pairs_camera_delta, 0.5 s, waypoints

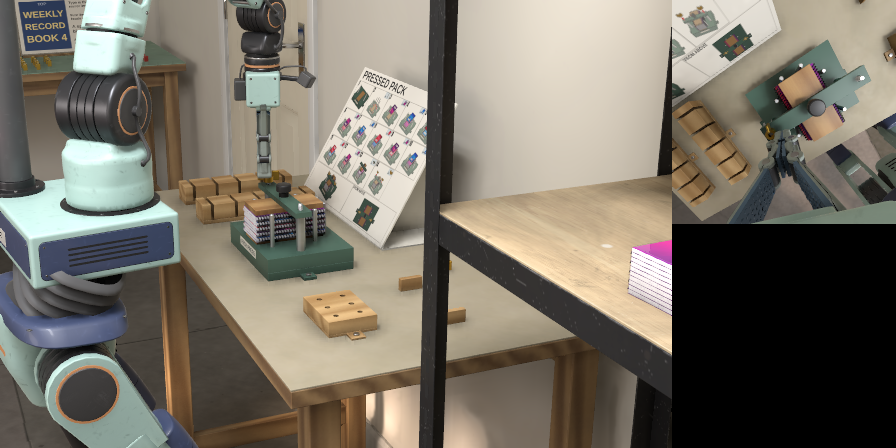R -132 -104 1920, 0 95 32, 9 32 -94, 0. Camera 662, 0 -95 -32

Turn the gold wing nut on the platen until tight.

position x=+2 y=-13 z=+42 rotation rx=-0.2 ry=-5.2 rz=-1.9
